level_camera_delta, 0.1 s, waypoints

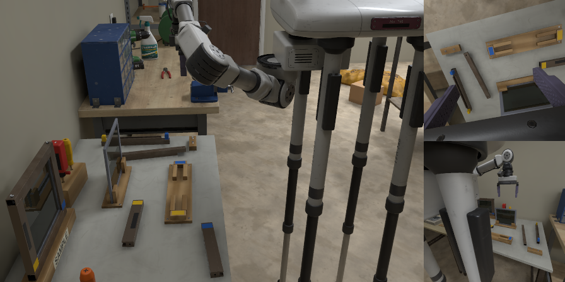R -103 429 1418, 0 100 0, 5 0 -100, 110. Base. Camera 852, -1 45 89, 100 1 0

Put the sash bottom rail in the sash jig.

R496504504 B500499500
